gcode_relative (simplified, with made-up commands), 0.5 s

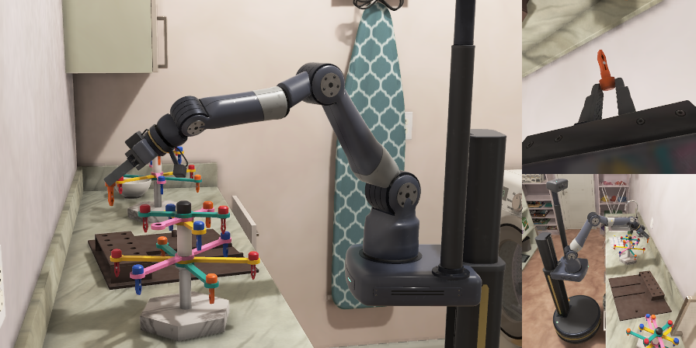R 731 258 317, 78 -5 -62, 7 100 0, 21. Base. Camera 400 1821 633, 0 -98 -19, -100 0 0

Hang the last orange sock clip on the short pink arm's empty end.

G91 G1 X-71.8 Y97.2 Z10.1 A0.2 B0.1 C7.1 S0.1
